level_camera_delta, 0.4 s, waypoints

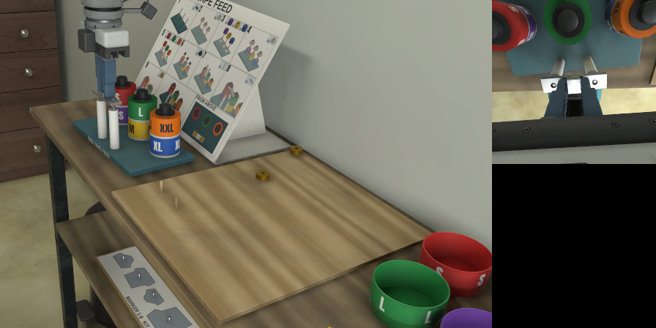R -241 372 1020, 0 100 -1, 60 -1 -80, 17. Camera 1319, 3 45 89, 100 -7 0

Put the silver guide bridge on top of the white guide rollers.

R500504500500500500494
